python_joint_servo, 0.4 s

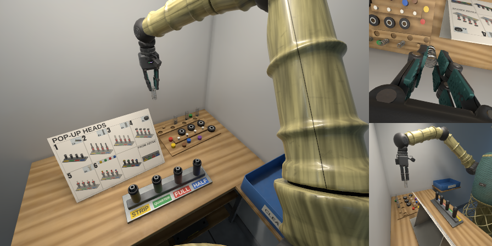R joints 136 18 32 80 -38 -69 29, 858 -165 366, 1 -1 -100, 0 100 -1, 20. Torso joints 652. Base. Camera 130 -33 712, 72 -30 -63, -38 -93 0
arm.servo_j([2.371, 0.318, 0.567, 1.403, -0.656, -1.207, 0.501])
arm.gripper.move(0.020)
torso.move(0.652)
base.move(0.000, 0.000, 0.000)

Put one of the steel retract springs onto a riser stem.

arm.servo_j([2.514, 0.319, 0.609, 1.658, -0.640, -1.154, 0.584])
arm.gripper.move(0.010)
